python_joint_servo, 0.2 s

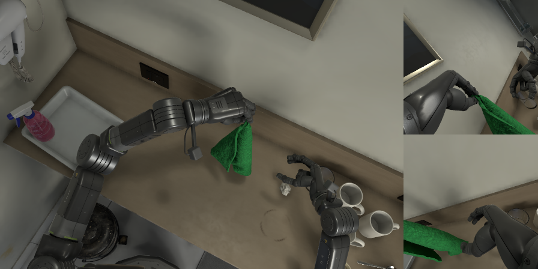R joints 79 48 -31 88 -93 75 -113, 605 -225 246, 5 87 -50, 96 -17 -21, 54, tips 15 12 124, 24 81 125, 6 81 125, -10 40 66, -21 39 60. L joints 108 11 -43 74 65 -66 13, 612 -59 416, 43 -44 -79, -55 57 -61, 0, tips 16 -37 126, 26 -50 126, 8 -52 127, -10 -42 56, -22 -42 51. Torso joints 187. Camera 168 -90 1258, 38 12 -92, 45 -89 6
right.servo_j([1.380, 0.846, -0.540, 1.538, -1.628, 1.314, -1.971])
right.gripper.move(0.054)
right.move_thumb(0.015, 0.012, 0.124)
right.move_index(0.024, 0.081, 0.125)
right.move_middle(0.006, 0.081, 0.125)
right.move_ring(-0.010, 0.040, 0.066)
right.move_little(-0.021, 0.039, 0.060)
left.servo_j([1.879, 0.186, -0.752, 1.288, 1.132, -1.150, 0.231])
left.gripper.move(0.000)
left.move_thumb(0.016, -0.037, 0.126)
left.move_index(0.026, -0.050, 0.126)
left.move_middle(0.008, -0.052, 0.127)
left.move_ring(-0.010, -0.042, 0.056)
left.move_little(-0.022, -0.042, 0.051)
torso.move(0.187)

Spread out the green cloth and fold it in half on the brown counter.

right.move_middle(0.006, 0.082, 0.125)
left.move_thumb(0.018, -0.065, 0.115)
left.move_index(0.020, -0.038, 0.121)
left.move_middle(0.005, -0.039, 0.120)
left.move_ring(-0.011, -0.043, 0.056)
left.move_little(-0.021, -0.041, 0.051)
